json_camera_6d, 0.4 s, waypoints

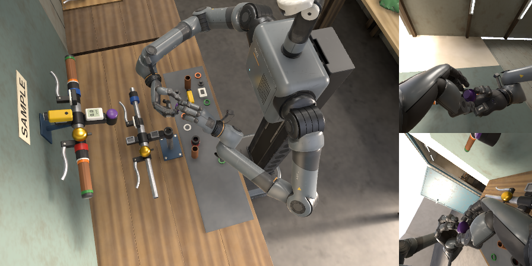R -87 -101 1145, 90 40 -18, -42 89 -15, 29, tips 17 22 123, 25 67 125, 6 68 125, -14 42 56. L -63 -92 1139, -90 -33 28, 21 25 94, 37, tips 17 -20 123, 26 -74 125, 6 -74 124, -13 -40 66. Base. Camera 2210, 3 -41 -91
{"right": {"position": [-0.087, -0.101, 1.145], "rotation": [-0.101, -0.216, -0.971, -0.424, 0.892, -0.154], "gripper": 0.029, "thumb": [0.017, 0.022, 0.123], "index": [0.025, 0.067, 0.125], "middle": [0.006, 0.068, 0.125], "ring": [-0.014, 0.042, 0.056]}, "left": {"position": [-0.063, -0.092, 1.139], "rotation": [0.380, -0.911, 0.163, 0.206, 0.255, 0.945], "gripper": 0.037, "thumb": [0.017, -0.020, 0.123], "index": [0.026, -0.074, 0.125], "middle": [0.006, -0.074, 0.124], "ring": [-0.013, -0.040, 0.066]}, "base": [0.000, 0.000, 0.000]}

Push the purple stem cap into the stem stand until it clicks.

{"right": {"position": [-0.111, -0.087, 1.140], "rotation": [0.098, -0.203, -0.974, -0.417, 0.880, -0.225], "gripper": 0.014, "thumb": [0.018, 0.036, 0.120], "index": [0.025, 0.060, 0.123], "middle": [0.006, 0.061, 0.123], "ring": [-0.013, 0.041, 0.057]}, "left": {"position": [-0.045, -0.075, 1.134], "rotation": [0.380, -0.911, 0.162, 0.206, 0.254, 0.945], "gripper": 0.041, "thumb": [0.017, -0.017, 0.123], "index": [0.026, -0.077, 0.125], "middle": [0.006, -0.077, 0.124], "ring": [-0.013, -0.040, 0.066]}, "base": [0.000, 0.000, 0.000]}
